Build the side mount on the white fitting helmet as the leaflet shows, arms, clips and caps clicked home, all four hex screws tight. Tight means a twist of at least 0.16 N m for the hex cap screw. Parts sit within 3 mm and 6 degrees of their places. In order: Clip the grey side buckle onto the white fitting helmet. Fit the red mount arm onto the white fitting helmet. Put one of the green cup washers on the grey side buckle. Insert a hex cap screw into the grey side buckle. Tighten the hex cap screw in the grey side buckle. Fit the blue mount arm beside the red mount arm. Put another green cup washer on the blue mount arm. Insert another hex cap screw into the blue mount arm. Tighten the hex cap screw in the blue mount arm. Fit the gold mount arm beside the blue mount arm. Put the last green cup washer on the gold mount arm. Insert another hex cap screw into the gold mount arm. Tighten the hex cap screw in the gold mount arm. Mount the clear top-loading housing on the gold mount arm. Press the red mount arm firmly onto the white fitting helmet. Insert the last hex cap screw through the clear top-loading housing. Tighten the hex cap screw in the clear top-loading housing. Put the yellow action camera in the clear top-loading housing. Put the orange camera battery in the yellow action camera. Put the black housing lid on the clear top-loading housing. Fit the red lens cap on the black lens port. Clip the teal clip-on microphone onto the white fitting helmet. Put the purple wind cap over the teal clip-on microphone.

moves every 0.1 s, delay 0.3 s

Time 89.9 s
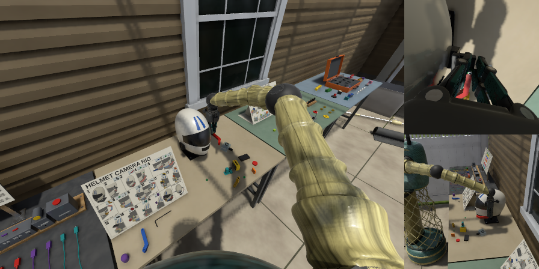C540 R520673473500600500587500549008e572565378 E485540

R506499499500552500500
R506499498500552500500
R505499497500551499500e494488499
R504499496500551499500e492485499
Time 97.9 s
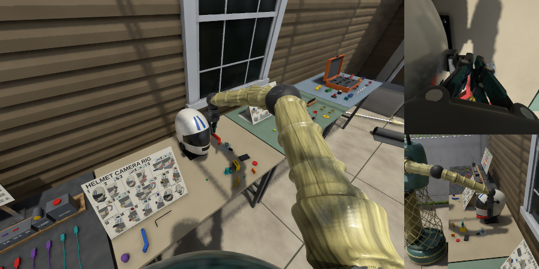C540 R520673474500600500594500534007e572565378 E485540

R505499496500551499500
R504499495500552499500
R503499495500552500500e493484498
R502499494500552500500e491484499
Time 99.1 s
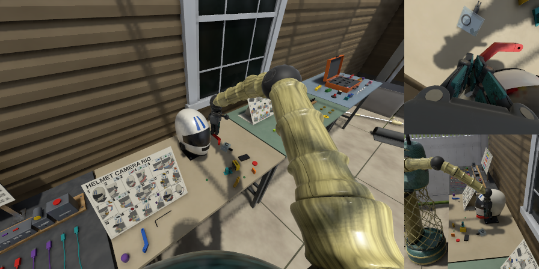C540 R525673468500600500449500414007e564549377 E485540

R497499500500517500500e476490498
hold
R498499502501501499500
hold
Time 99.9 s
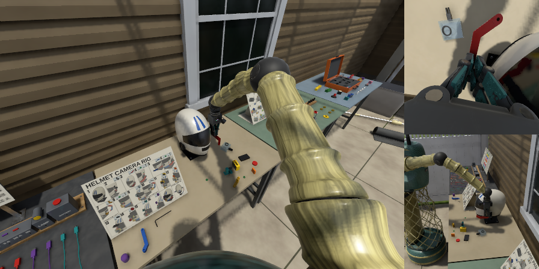C540 R523673467500600499413500451007e553543376 E485540

R504500503500457500500e525512502
R504500504500450500500e531517502
R503500506500447500500e525518502
R501499507500448500500e516516502
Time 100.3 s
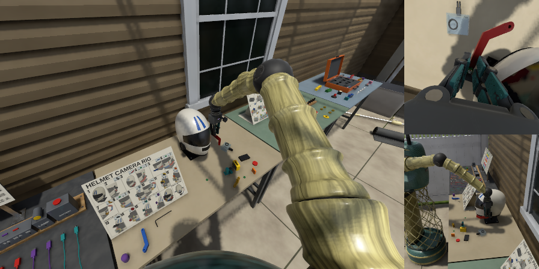C540 R524673468501600500426500433016e556545376 E485540

R499500506500448500500e512514501
R498500505500449500500e509514502
R498500505500449500500e508513501
R496499505500448500500e506512501
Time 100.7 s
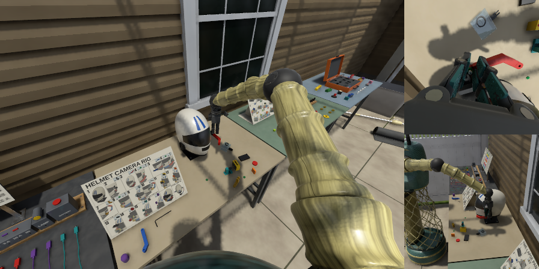C540 R525673471501600500505500400016e566552377 E485540

R495500504499449500500e504512500
R494500503499449500500e503513501
R493500502500449500500e504512501
R493500500500449500500e504509500
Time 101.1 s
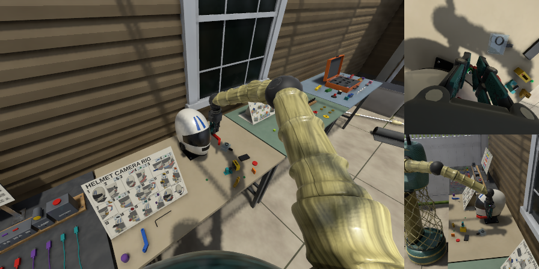C540 R524673473500600500574500433016e570558378 E485540

R493499500500448501500e502507501
R494500499500452501500e503507501
R495500498500458500484
R498500498500484500500
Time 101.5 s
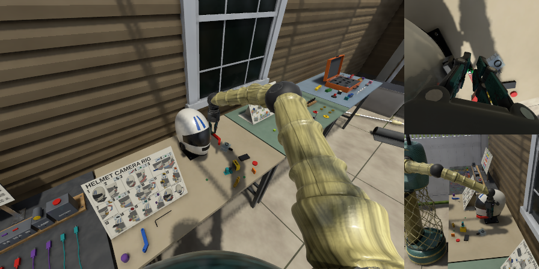C540 R522673474500600500600500496016e571563378 E485540

R502499500500517500500
R504499501500539500500
R506499500500549500500
R506499499500551500500
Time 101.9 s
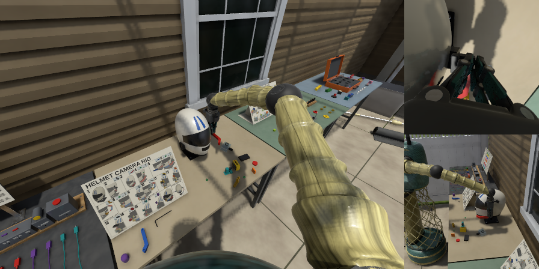C540 R520673474499600500590500543007e572565378 E485540

R506499498500551499500
R505499497500551499500
R504499496500552499500e493486499
R504499495500552499500e491484499
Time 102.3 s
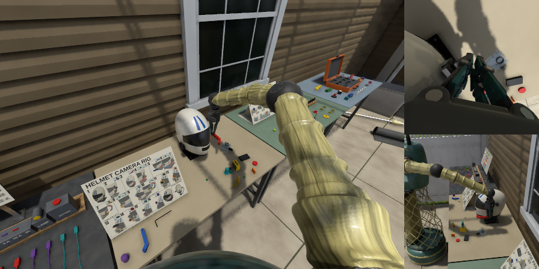C540 R523673474499600500596501472007e572563378 E485540

R502499494501551499500
R501499494501552499500
R500499493500552500500
R499499494500551500500
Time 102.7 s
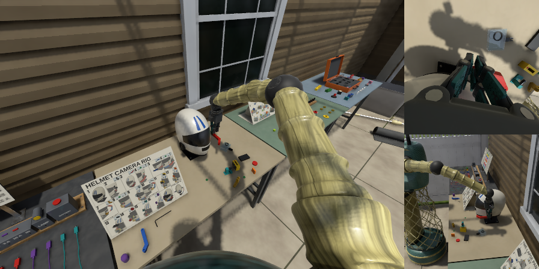C540 R525673472500600500548500412007e569557378 E485540

R497499494500552500500
R496499494500554500500e481485499
R496499496500547499500e481487498
R496499497500536499500e484491499
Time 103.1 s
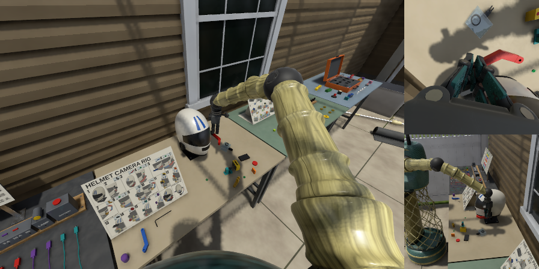C540 R525673469500600500472500404007e566551377 E485540

R496499498500528500500e484491498
R497499499500520500500e479491498
R498499500500509500500
hold
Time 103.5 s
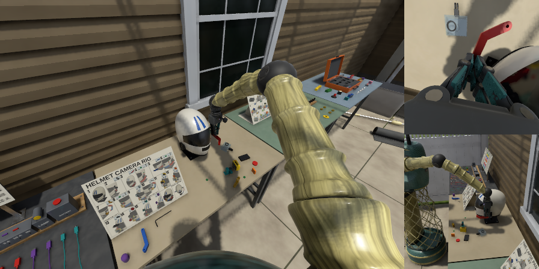C540 R524673467500600500420500440007e560546376 E485540

hold
R501498502500483500510
R503498503500465500509
R503499504500454500500
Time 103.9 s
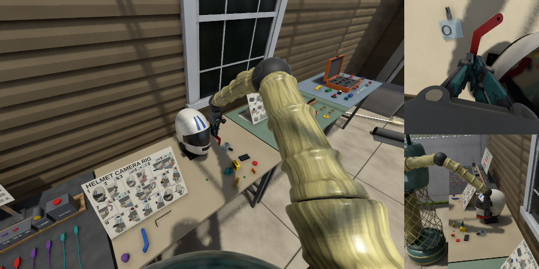C540 R524673467500600499413500451007e555544376 E485540

R503499505500448500500e525516502
R502500506500447500500
R502500507500448500500
R500501506500449500500
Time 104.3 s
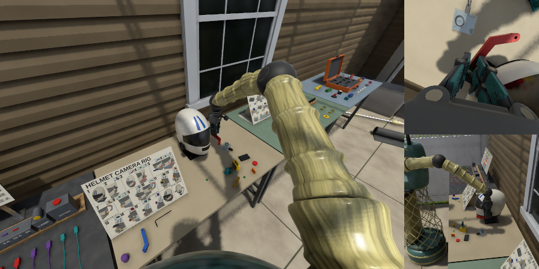C540 R524673468500600499442500419016e560546376 E485540

R498500505500449500500
R497499505500448500500
R495499505500449501500
R495501504500449501500
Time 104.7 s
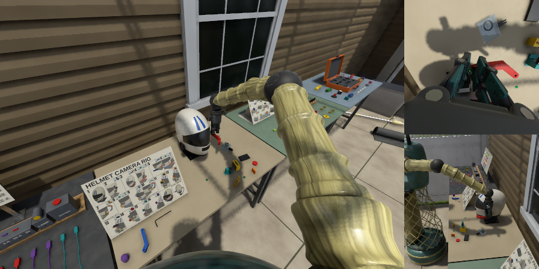C540 R525673471501600500528500404016e568554377 E485540

R494500503500448500500
R493500501500449500500e499508502
R493499500500449500500
R492499499500449500500
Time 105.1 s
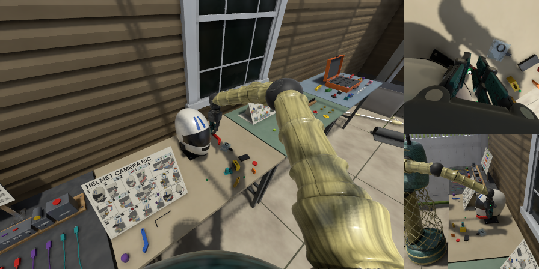C540 R524673474500600500588500453016e571560378 E485540

R494500498500454500500
R496500498500461500484
R498500499500490500500
R502499501500523500500
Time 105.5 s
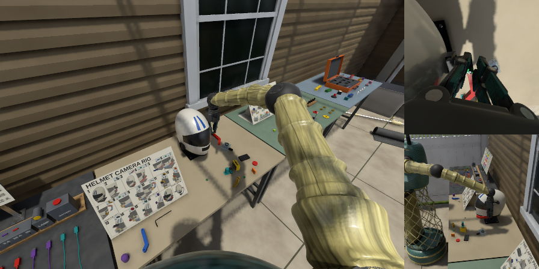C540 R521673474500600500596500527016e572564378 E485540

R505499501500542500500
R506499500501549500500
R506499499501551500500e496488500
R506499498500551500500
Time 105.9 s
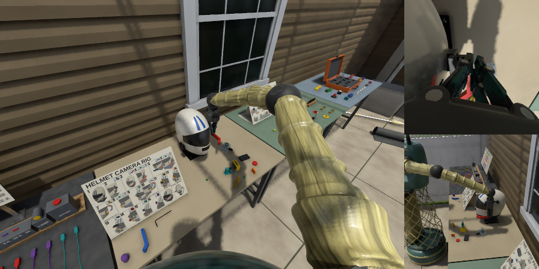C540 R521673474500600500597500526007e572565378 E485540

R505499497500552499500
R504499496500551499500
R504499495500551499500
R503499494500551499500
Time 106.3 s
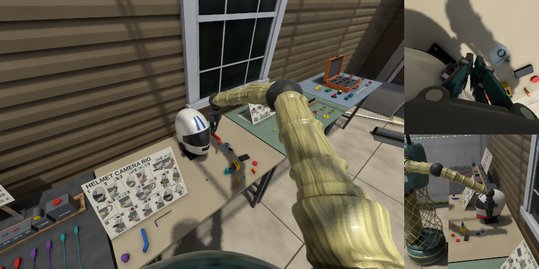C540 R524673473499600500586501450006e571561378 E485540

R502499494500551499500e490484498
R500499493500552500500e488484499
R499499493500552500500e487485499
R498499494500552499500
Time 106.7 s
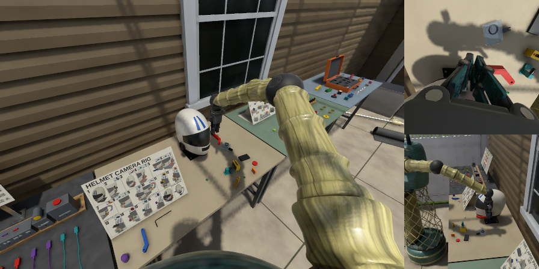C540 R525673471500600500526500403006e569556377 E485540

R497499494500553499500
R496499495500544500500
R496499497500534500500
R497499498500527500500e477489498
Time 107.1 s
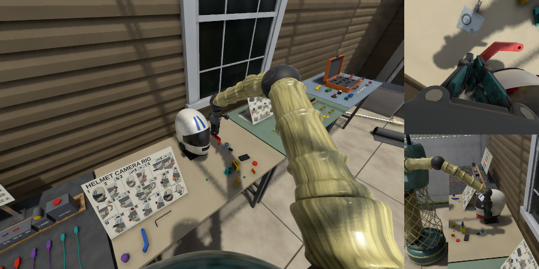C540 R525673468500600500449500414006e564549377 E485540

R498499499500517500500
hold
hold
R502499501500483500510e504500499
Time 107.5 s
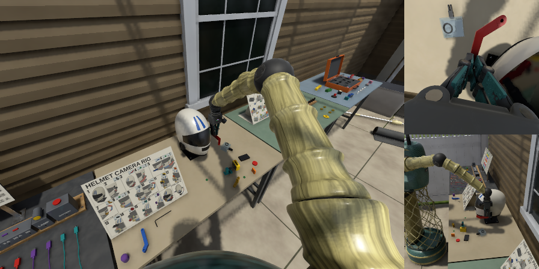C540 R523673467499600500414499448006e556544376 E485540

R503498503500466500500
R503499504500454500500e525512501
R504501504500448500500e529517502
R504501505500448500500
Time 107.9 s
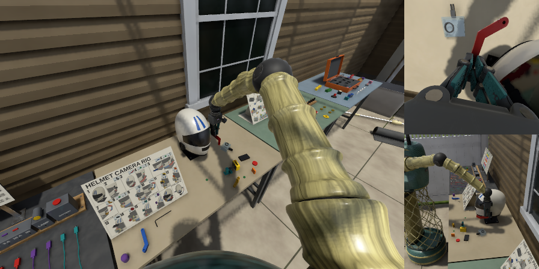C540 R524673467500600500423500436015e555544376 E485540

R501500507500448500500
R498500506500449500500
R497499505500449500500
R497499505500449500500
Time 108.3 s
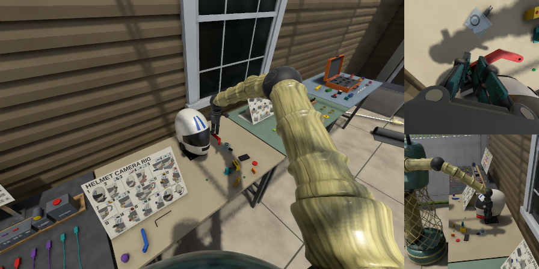C540 R525673470500600500489500401016e565550377 E485540

R496500505500449500500
R495501504500448500500
R494499503500449500500
R493499502500449500500e501509501
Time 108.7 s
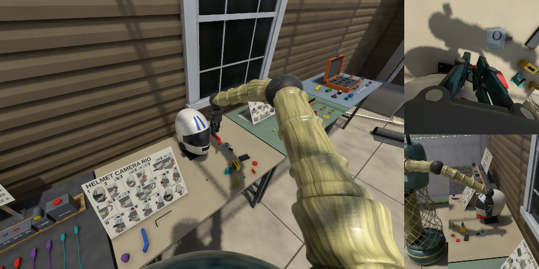C540 R524673473500600500563500422016e569557378 E485540

R493500500500448500500e501508501
R493500499500449500500e503508501
R494500498499453500500e503507500
R495500498499462500484e501505500
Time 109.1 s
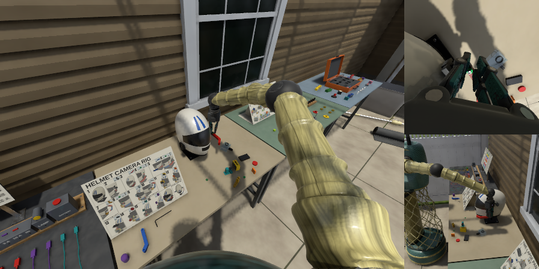C540 R522673474500600500599500490016e571562378 E485540

R498500499500490501500
R502499501501523500500
R505500501501542500500
R506500501500549500500
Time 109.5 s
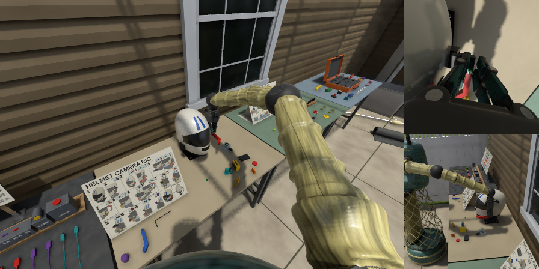C540 R520673473500600500587500549013e572565378 E485540

R506500499500551500500
R506500498500552499500
R505500497500551499500
R505499496500552499500e494486499
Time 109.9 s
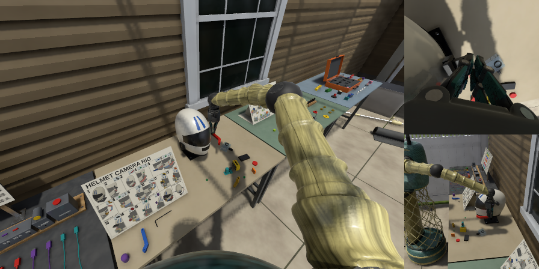C540 R522673474499600500599501487006e572563378 E485540

R504499495501552499500e493484499
R503499494500552499500e493485498
R502499494500551500500e492486499
R501499494500551499500e489486499
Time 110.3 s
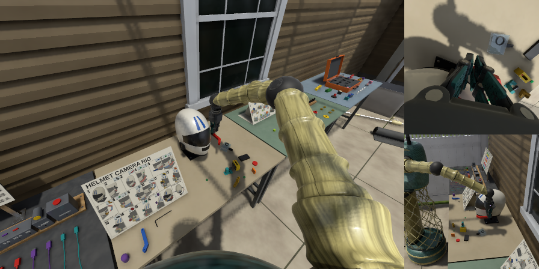C540 R524673473499600500569500427006e570559378 E485540

R499499493500551499500e486485499
R498499493500553499500
R497499494500553500500
R497499495500544500500
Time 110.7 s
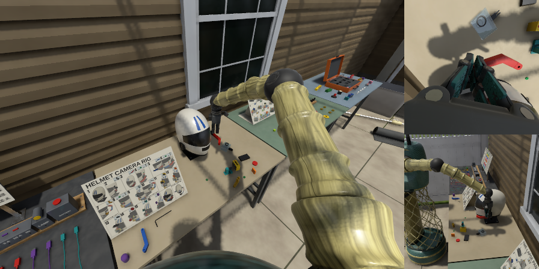C540 R525673470500600500487500401006e567552377 E485540

R497499497500533500500
R497499497500527499500e477490499
R498499498500517500500e476490499
hold
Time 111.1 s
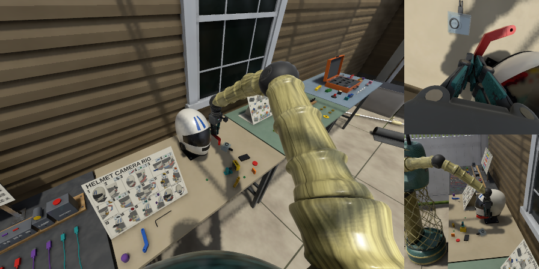C540 R524673468500600500429500429006e562547376 E485540

R500499500500501499500
hold
R500499500500499500510
R501499501500486500500
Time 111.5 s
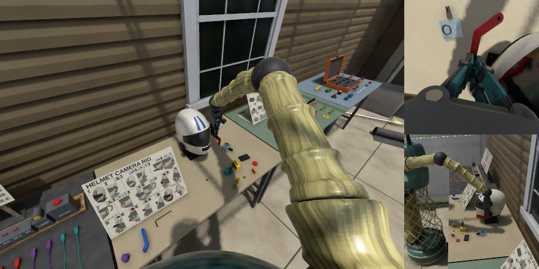C540 R524673467500600500413500451006e555543376 E485540

R503499502500470500500
R504501503500458500500e522512502
R504501505500449500500e528517502
R503500506500447500500e523517502
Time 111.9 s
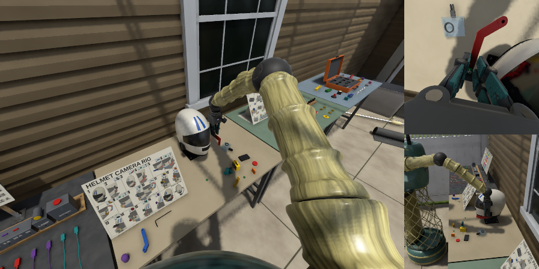C540 R524673467500600500421500439016e555544376 E485540

R501499506500448500500e516515502
R499500505500448500500
R497499506500449500500
R497500506500449500500
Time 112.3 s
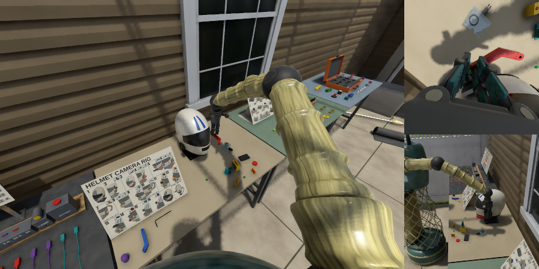C540 R525673469500600500475500403016e565550377 E485540

R496500506500448500500
R496500504500448500500
R494499503500449500500
R493500502500449500500
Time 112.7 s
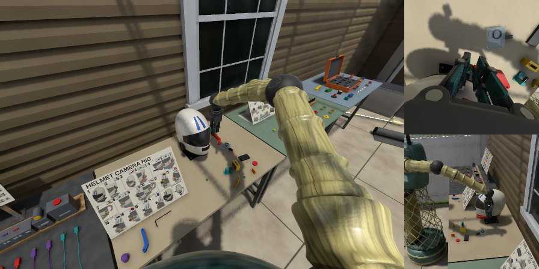C540 R524673473500600500560500420016e569557377 E485540

R493500500500448500500
R493500500500449500500e502507500
R494500498500452500500e501505501
R494500498500458500484e503504499
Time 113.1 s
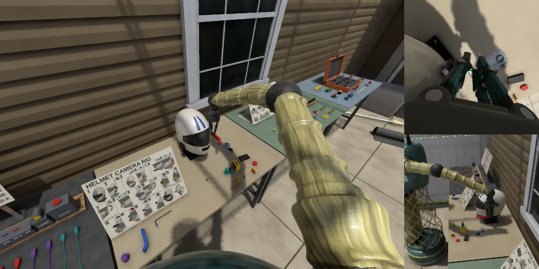C540 R522673474500600500597500476016e571563378 E485540

R497499499500484500500e500501500
R502499500500517500500
R504500501500539500500
R506500500500549500500
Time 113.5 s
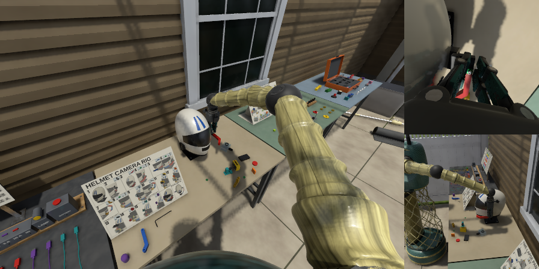C540 R520673474500600500589500546016e572565378 E485540

R506500499500552500500
R506500498500551500500
R505500497501551499500
R505500496500552499500e493486499
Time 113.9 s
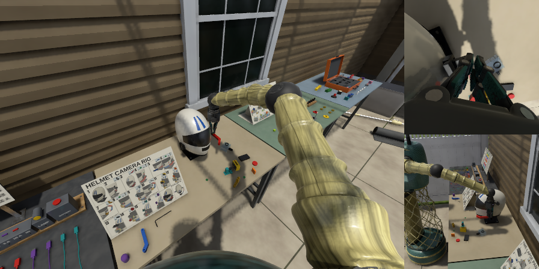C540 R522673474499600500600501491006e571563378 E485540

R504500495500551500500
R503500494500552499500
R502500493500552499500
R500500493500551499500
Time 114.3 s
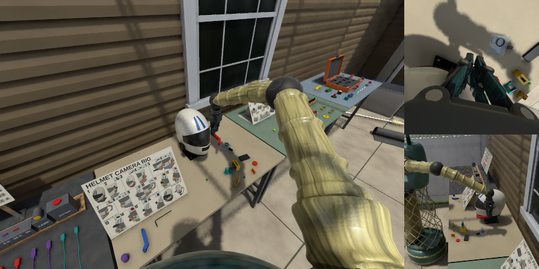C540 R524673473499600500564500423006e570559378 E485540

R499500493500552499500
R498500494500552499500e484485498
R497500494500553500500e481484498
R496500495500547499500e481487498
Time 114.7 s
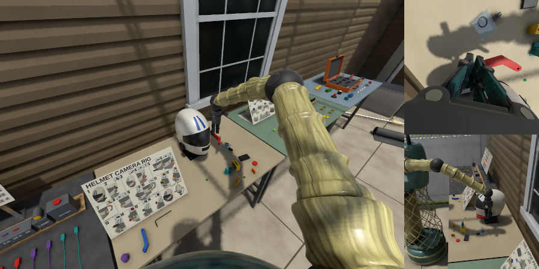C540 R525673470500600500491500400006e568553377 E485540

R496500497500536499500
R496500498500529500500e482492499
R498500499500519500500e479491498
R499500500500508500500
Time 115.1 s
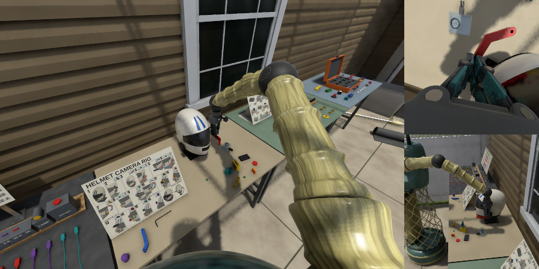C540 R524673468500600500427500432006e561546377 E485540

R499500500
hold
R500500500500500500510
hold
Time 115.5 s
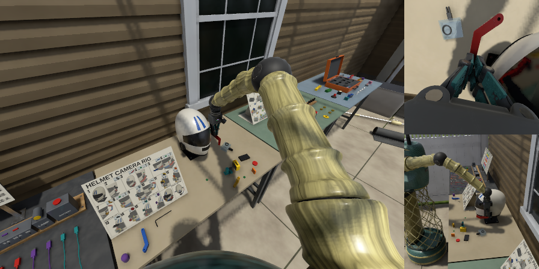C540 R524673467500600500413500451006e555543376 E485540

R499500500
hold
hold
R501499501500490500500
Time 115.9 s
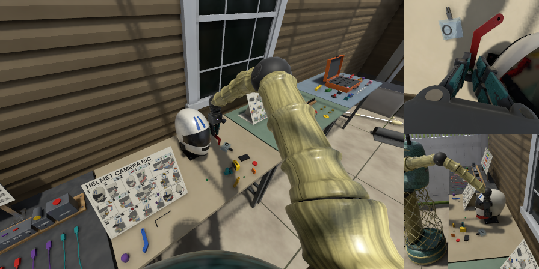C540 R524673467500600500413500451016e554543376 E485540

R502499502500473500500
R503500503500460500500
R504500504500451500500e527515502
R503500506500448500500
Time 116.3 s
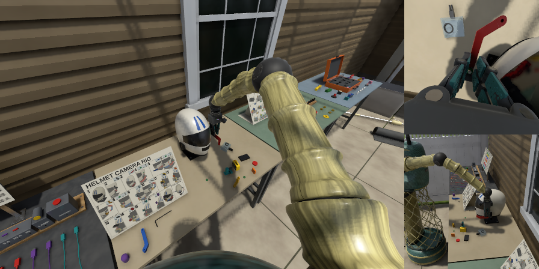C540 R524673467500600500419500441016e555544376 E485540

R503500507500448500500
R500500506500448500500
R497499506500449500500
R497500505500449500500
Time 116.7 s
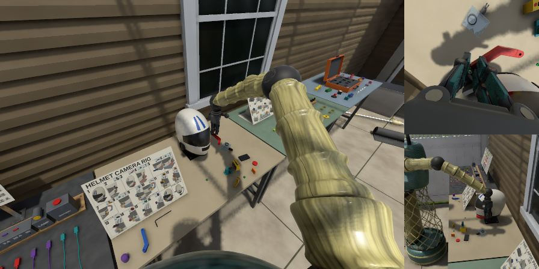C540 R525673469500600500471500404016e564550377 E485540

R497500505500449500500
R496501504500448500500
R494500503500449500500
R493499502500449500500e500509502
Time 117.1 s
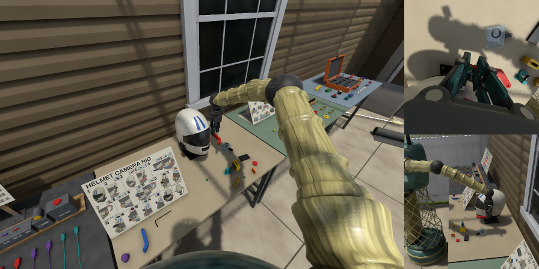C540 R525673472500600500556500417016e569556378 E485540

R493500501500448500500
R493500500500448500500
R494500499500451500500
R494500498500456500500
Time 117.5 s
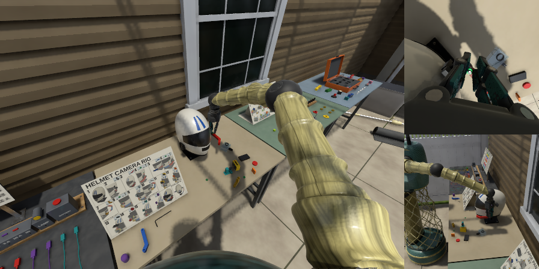C540 R522673474500600500598500481016e571562378 E485540

R496499498500468500484
R498499498500485500500
hold
hold
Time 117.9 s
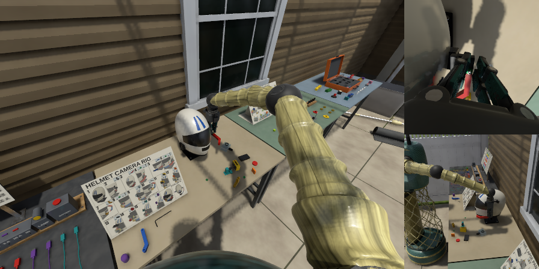C540 R520673473500600500587500549016e572565378 E485540

R501500500500508500500
R502500501500523500500
R504500501500537500500
R505500501500547500500e495491499
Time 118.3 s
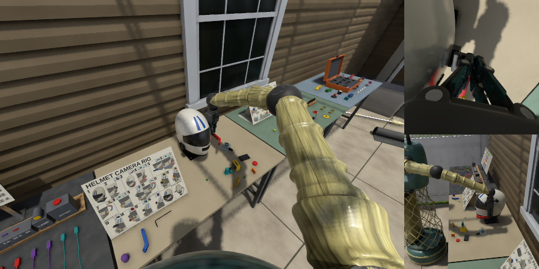C540 R520673473500600500584500554006e573566378 E485540

R506500500500551500500
R506500498500553499500
R506500497500553499500
R505500496500553499500
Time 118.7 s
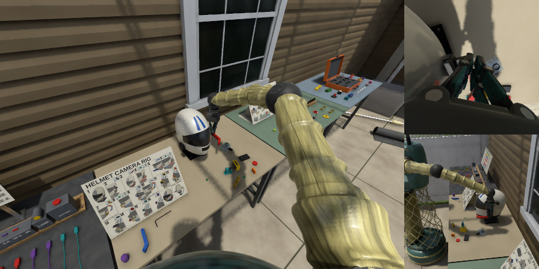C540 R522673474499600500600501498006e572564378 E485540

R504500495500553499500
R503500494500553499500e492484498
R502500494500549499500e491484498
R501500495500543499500e491488499
